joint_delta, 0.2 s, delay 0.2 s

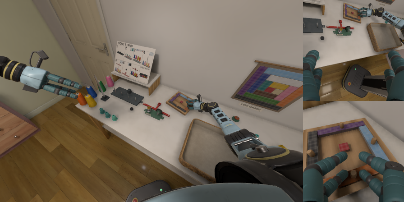R joints 18 40 -4 45 99 -35 16, 585 -516 46, 81 15 -57, 18 -98 0, 18, tips 19 -18 131, 19 17 131, -19 18 131, -19 -18 131. L joints 74 51 -49 84 -63 90 -109, 523 174 435, 2 -74 -68, -82 -40 41, 112, tips 19 66 131, 19 -66 131, -19 -66 131, -19 66 131. Torso joints 779. Base. Camera 130 -25 699, 65 -21 -73, -31 -95 0

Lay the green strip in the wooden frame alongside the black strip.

R493507497517496502518506t500498500i500504501m500502500r500498501 B500500500
